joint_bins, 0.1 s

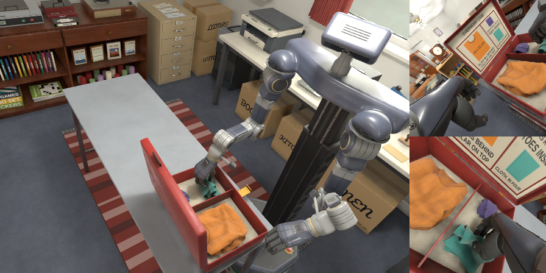R joints 28 8 -45 102 -1 -89 19, 409 -129 80, -30 1 -95, 95 -2 -30, 7, tips 13 38 123, 21 60 124, 4 62 124, -13 58 122, -27 59 109. L joints 51 10 -19 120 40 -98 -40, 411 274 217, 12 -6 -99, -89 43 -14, 45, tips 15 -17 124, 21 -77 125, 4 -77 125, -13 -77 122, -27 -79 109. Torso joints 636. Base. Camera 977 478 1120, -47 -56 -68, -84 53 13

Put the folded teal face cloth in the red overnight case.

128 129 128 123 128 133 128 0 128 128 128 128 128 128 128 128 128 128 128 128 128 128 128 128 128 128 128 128 128 128 119 128 128 128 128 128 128 128 128 128 128 128 128 128 128 128 128 128 128 128
